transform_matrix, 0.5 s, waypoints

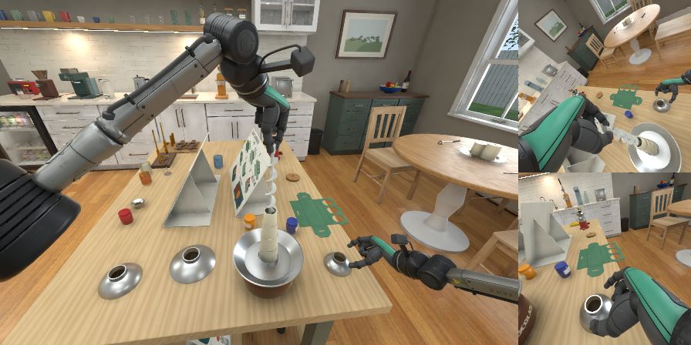R 509 -391 67, 34 63 -70, 88 -48 0, 43, tips 15 7 124, 15 86 126, 6 44 74, -10 40 66, -22 39 60. L 532 -120 448, 3 -2 -100, -73 69 -3, 1, tips 15 -34 124, 16 -58 125, 7 -44 67, -10 -42 59, -21 -40 53. Base. Camera 123 -16 619, 86 -15 -49, -17 -99 1
right matrix: 0.337 0.878 0.339 0.509 0.614 -0.479 0.627 -0.391 0.713 -0.003 -0.701 0.067; gripper: 0.043; thumb: 0.015 0.007 0.124; index: 0.015 0.086 0.126; middle: 0.006 0.044 0.074; ring: -0.010 0.040 0.066; little: -0.022 0.039 0.060
left matrix: -0.686 -0.727 0.031 0.532 -0.728 0.686 -0.018 -0.120 -0.009 -0.035 -0.999 0.448; gripper: 0.001; thumb: 0.015 -0.034 0.124; index: 0.016 -0.058 0.125; middle: 0.007 -0.044 0.067; ring: -0.010 -0.042 0.059; little: -0.021 -0.040 0.053
base: 0.000 0.000 0.000

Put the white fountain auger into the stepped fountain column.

right matrix: 0.337 0.878 0.339 0.509 0.614 -0.478 0.627 -0.391 0.713 -0.003 -0.701 0.067; little: -0.021 0.039 0.060
left matrix: -0.911 -0.410 0.028 0.532 -0.411 0.911 -0.040 -0.123 -0.009 -0.048 -0.999 0.338; gripper: 0.000; thumb: 0.016 -0.040 0.122; index: 0.017 -0.052 0.124; ring: -0.010 -0.042 0.058; little: -0.021 -0.040 0.054
